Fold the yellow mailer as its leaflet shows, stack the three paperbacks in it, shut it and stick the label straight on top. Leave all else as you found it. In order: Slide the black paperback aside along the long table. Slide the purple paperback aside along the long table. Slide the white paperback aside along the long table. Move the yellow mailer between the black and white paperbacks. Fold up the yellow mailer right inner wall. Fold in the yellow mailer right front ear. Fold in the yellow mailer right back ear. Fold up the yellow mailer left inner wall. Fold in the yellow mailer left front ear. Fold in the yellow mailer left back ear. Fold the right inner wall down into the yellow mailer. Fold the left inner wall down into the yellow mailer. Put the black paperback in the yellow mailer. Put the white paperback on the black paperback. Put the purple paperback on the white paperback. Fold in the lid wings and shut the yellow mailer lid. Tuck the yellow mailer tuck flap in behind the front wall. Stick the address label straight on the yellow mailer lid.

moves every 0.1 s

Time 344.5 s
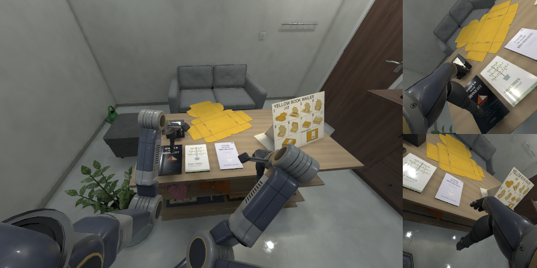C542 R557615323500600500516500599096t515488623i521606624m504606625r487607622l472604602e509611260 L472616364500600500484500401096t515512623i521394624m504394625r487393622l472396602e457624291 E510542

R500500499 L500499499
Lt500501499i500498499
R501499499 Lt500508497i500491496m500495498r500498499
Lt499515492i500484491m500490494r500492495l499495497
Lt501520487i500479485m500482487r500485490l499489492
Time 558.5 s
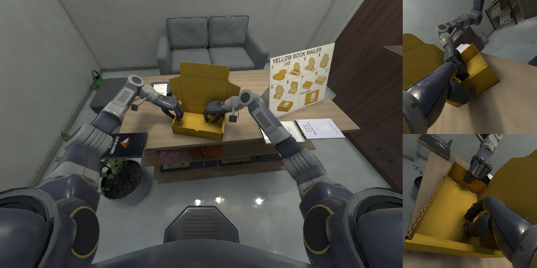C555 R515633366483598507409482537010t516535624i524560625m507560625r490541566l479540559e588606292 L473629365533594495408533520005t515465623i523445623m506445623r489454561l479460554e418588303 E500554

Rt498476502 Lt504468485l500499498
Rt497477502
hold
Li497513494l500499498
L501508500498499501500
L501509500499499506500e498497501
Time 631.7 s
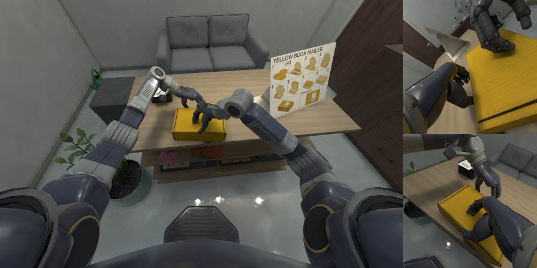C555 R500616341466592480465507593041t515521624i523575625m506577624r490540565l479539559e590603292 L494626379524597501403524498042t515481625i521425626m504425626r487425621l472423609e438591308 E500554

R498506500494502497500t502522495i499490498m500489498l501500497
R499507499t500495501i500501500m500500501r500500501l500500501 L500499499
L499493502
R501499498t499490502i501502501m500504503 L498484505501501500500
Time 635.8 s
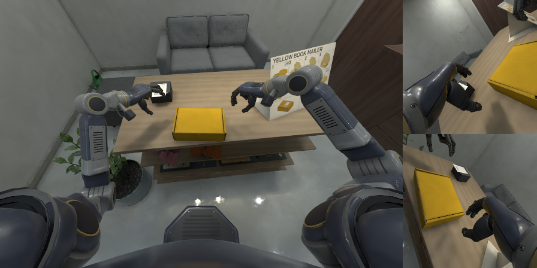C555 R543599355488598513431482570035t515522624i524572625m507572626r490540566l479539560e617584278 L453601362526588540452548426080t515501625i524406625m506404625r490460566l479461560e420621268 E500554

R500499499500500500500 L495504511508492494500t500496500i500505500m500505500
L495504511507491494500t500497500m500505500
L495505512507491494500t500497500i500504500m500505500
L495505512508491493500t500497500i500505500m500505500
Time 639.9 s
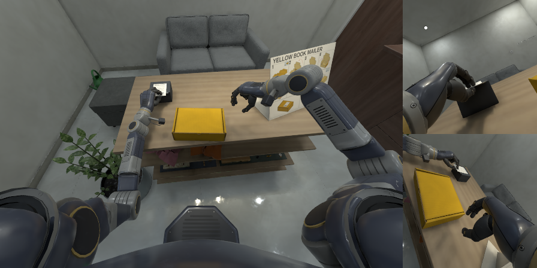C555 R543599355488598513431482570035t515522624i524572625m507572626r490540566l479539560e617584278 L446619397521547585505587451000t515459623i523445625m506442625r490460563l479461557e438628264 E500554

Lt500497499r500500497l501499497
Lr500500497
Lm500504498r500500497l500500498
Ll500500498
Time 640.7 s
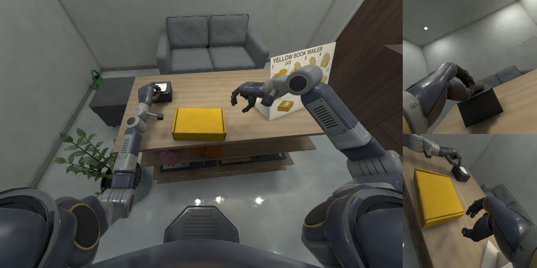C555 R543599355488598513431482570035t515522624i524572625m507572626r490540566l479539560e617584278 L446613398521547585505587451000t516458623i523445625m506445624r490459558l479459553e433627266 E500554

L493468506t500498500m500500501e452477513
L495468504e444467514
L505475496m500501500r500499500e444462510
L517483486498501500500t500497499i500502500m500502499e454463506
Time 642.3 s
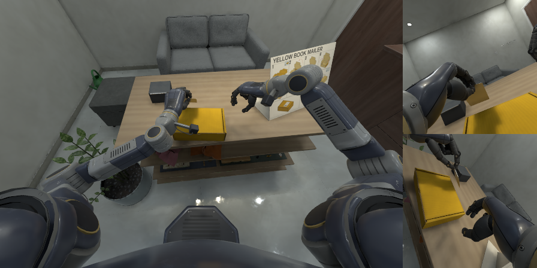C555 R543599355488598513431482570035t515522624i524572625m507572626r490540566l479539560e617584278 L491594360529559575501578438000t516458624i523446625m506445625r490458557l478459552e404604277 E500554

L534497470497502500500e522510514
L534498472497502500500t501496499e524508516
L529501480498502499500e522506514
L518507497499501499500e514503508
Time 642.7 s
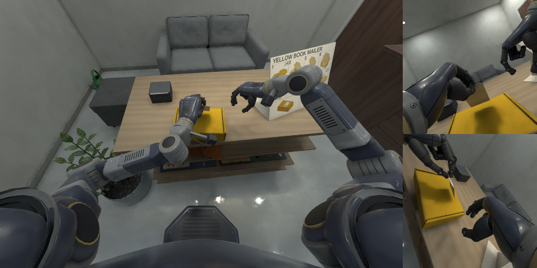C555 R543599355488598513431482570035t515522624i524572625m507572626r490540566l479539560e617584279 L505595350532562572500576435000t516458624i523446625m507445625r490458557l478459552e413608283 E500554

L508510508499501500500e506501504
L502506506
Li499503499
L499499499
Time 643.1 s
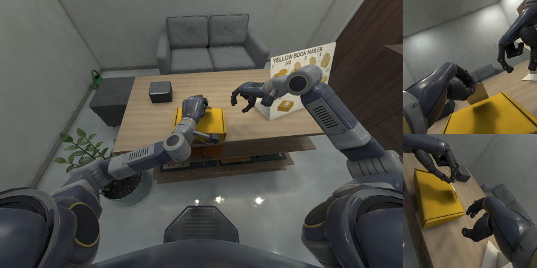C555 R543599355488598513431482570035t515522624i524572625m507572626r490540566l479539560e617584278 L506597352532562571499575434000t516458624i523445625m507445625r490458557l478459552e415609284 E500554

hold
R491501502499499499500t500499500i500501500m500501500 L500503499
R470505511496495496500 L500514498
R452510517494493494500t500499500 L500522495500499500500
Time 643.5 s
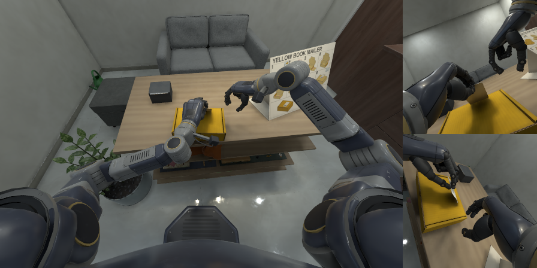C555 R537600357490599510428486568036t515521624i524572625m507572626r490540566l479539560e613582285 L506600352532562571499575434000t516458624i523445625m507445625r490458557l478459552e415610283 E500554

R443514518494493493500e463483548 L499524491
R445516514496494495500e462487540 L499523487
R455518507498497497500 L500523486
R469516502500499499500 L501521487
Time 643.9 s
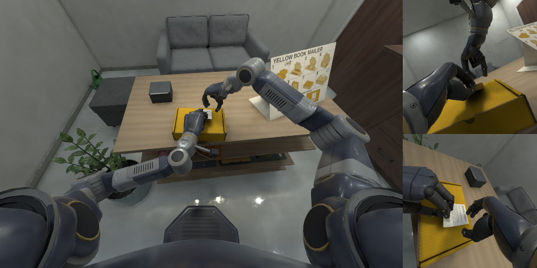C555 R514609363498600501422498562037t515521624i524573625m507573626r490540566l479539560e598577302 L507612347531562572500576434000t516458624i523445625m507445625r490458557l478459552e415615275 E500554

R486508500 L501517490
R497501499 L500512494
L500506497
hold
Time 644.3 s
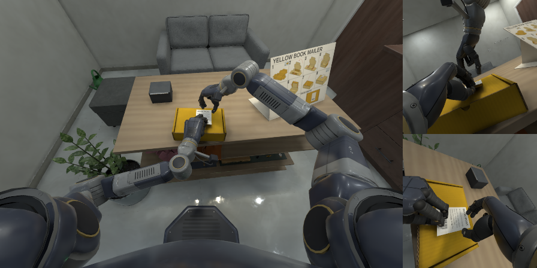C555 R511610363498600502422497562037t515521624i524573625m507573626r490540566l479539560e596578303 L507617345531562572499576435000t515458624i523446625m507445625r490458557l478459552e414616272 E500554

hold
hold
R493510494
R487519490
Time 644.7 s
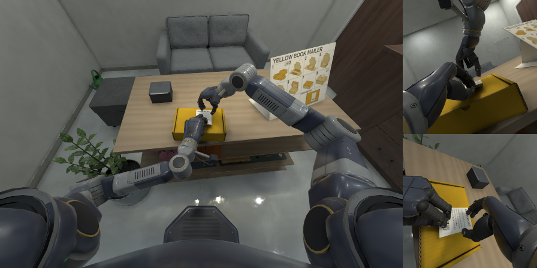C555 R509613361497600502422497562037t515521624i524573625m507573626r490540566l479539560e595579303 L507617345531562572499575434000t515458624i523446625m507445625r490458557l478459552e414616272 E500554

R489519491
R495514495
R499510498e501504498
R501508499e502502498 Lt501496499i500502500
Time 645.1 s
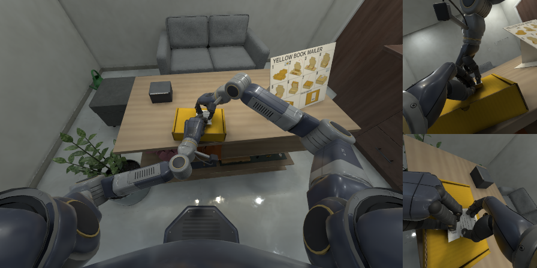C555 R507618360497600502422496562037t515521624i524573625m507573625r490540566l479539560e594582302 L507617345531562572499575434000t515458624i523446625m507445625r490458557l478459552e414616272 E500554

R501510499500500500500m500501500 L501499499t501499500i500501500m500501500
R501513499 L501498499500501499500t500501500i500499500m500499500
R501514500 L501498499t500502500i500498500m500497500
L500497499t501499500i500500499m500499500
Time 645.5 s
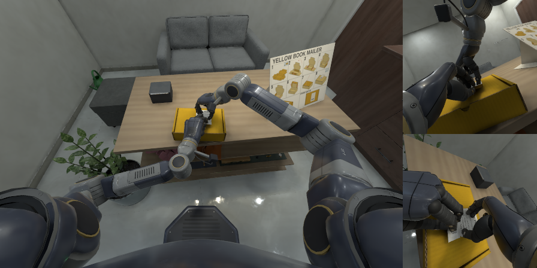C555 R507618361497600502422496562037t515520624i524572625m506573625r490540566l479539560e594582303 L507616346532562571500575434002t514461624i523445625m507443625r490458557l478459552e414616273 E500554

L500497498t501500500i500499500m500499500
Rt501500501 L500496498t502502499i500496500m500497500
Ri500501501 L500496496t502510499i500491501m500493500r500500502l500500502
L500496493t502511499r500503504l500501503
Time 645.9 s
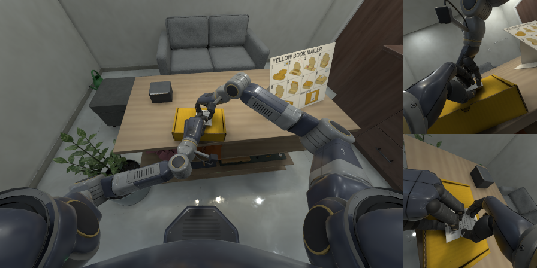C555 R507618361497600502422497562038t516520624i524573626m507573625r490540566l479539560e594582303 L507616345532562571500575434015t514468624i523439625m507438625r490458559l478459553e414616272 E500554

Rt500501501m499501501 L500495488t502509499i501495501m500496501r500502506
L500494484i501499500m500499500
L501495481r500499503l500500502
Rt496503500m500502500 L499496482t501499500r500500503l501501504
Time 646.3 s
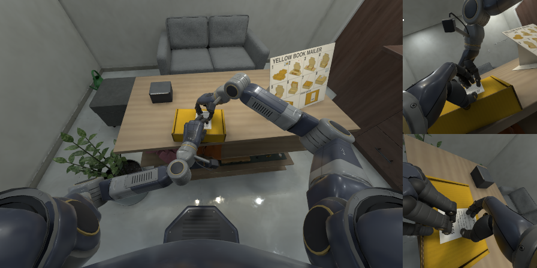C555 R507618361498600502422497562039t518519625i524573626m505573626r490540566l479539560e594582304 L507614339533562572500576435023t516474624i524437625m507436625r490460564l478460556e414616272 E500554

Rt496503500 L499497488t500494500i500502500m500502500r500500501
Rt496503500 L500496491t499498500r500500501
Rt495503500 L500497495t499497500r500500501l500500501
Ri500500499m501500500 Lt500501500m499500500
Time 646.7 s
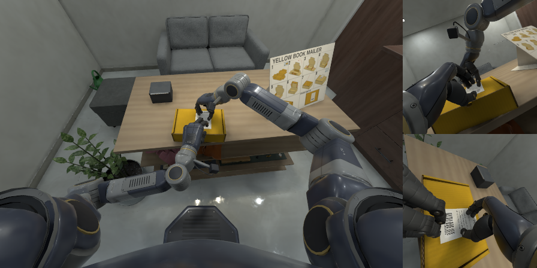C555 R507618361498600502422497562039t517519625i524573626m506574625r490540566l479539560e594582304 L507613336532562571500576435018t515471624i524438625m507438625r490460566l479461559e413617271 E500554

Rt494504500 Lt500496499i499502499m500502499r500500499l500500499
Lt500499501i500500501m500500501r500499500l501500500
Rt494504500m500499501 Lt500500501i500501500m500501500r500499500
R502513501t497505499i500499500m500499500 Lt500496499i500503499m500503499r500500498l500499499
Rt499509499i500497500m500496499r500500498l500500498 L501501502t500499500i500499500m500499500r500501500l500500501
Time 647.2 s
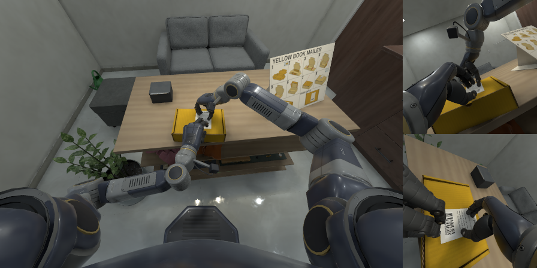C555 R507618361498600502422497562039t516520625i524573625m507574625r490540566l479539560e594582304 L507613336532562571500576434014t515469624i524440625m506440625r490459565l479461559e413616271 E500554

Rt499510498i500496500r500500497 L501501503m500499501l500500501
Rr500500497l501500497 Lt500501501m500498501r500500501
Rt498500501i500503501m500502501r500500502l500500501
Rt497499501r500500502
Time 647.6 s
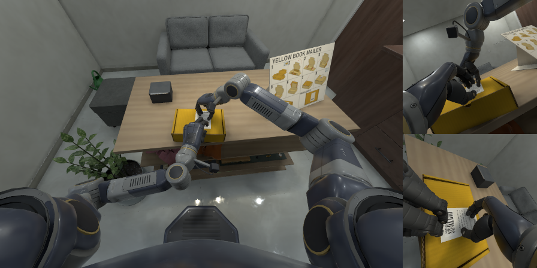C555 R507618361498600501422497562034t517521624i524570625m507571625r490540564l479539557e594582304 L507613336532562571499576434015t515468624i524438626m506438625r490460566l479461560e413617271 E500554

Rm500503501r500500502
Rt496500501i500503500 L499499506499499504500t500497499i500502499m500501499
Rt496501500 L497496516497499511500t501489497i499506498m500505498r500500499l500500498e506496515
Rt495501500m500502500 L497497523496499515500t500497500i500501500m500501500r499500500l500500499
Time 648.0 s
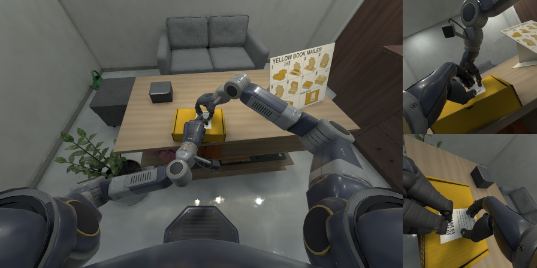C555 R507618361498600502422497562039t517519625i524574626m507572625r490540566l478539559e594582304 L506613338529565571496575433012t515466624i524440625m506439625r490460566l479461560e415616274 E500554

Rt495502500i500499500 L498500523497499514500t501489497i499505499m500505498r500500499l500500499
L498505518498499510500t502481492i499510497m499510496r500500497l500500497
L499510511t500501500i500499500m500500501r500500501l500500501
Rt494503500m499501501 L500512505500500501500t500503501i500499500m500499501r500499498l500500499
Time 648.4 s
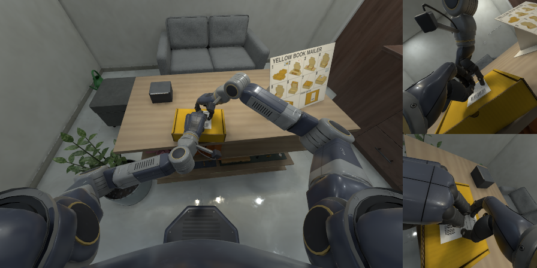C555 R507618361498600501422497562039t517519624i524574626m507573625r490540566l478539559e594582304 L505614347515572568484570430000t516454620i523445624m506447622r490460564l478461557e417613280 E500554

L499510501t499510504i501497502m501495503r500500502l500500502
L500509499i501498501
Rt494504500 L500509500t499506502m500498501r500500502
L500509500
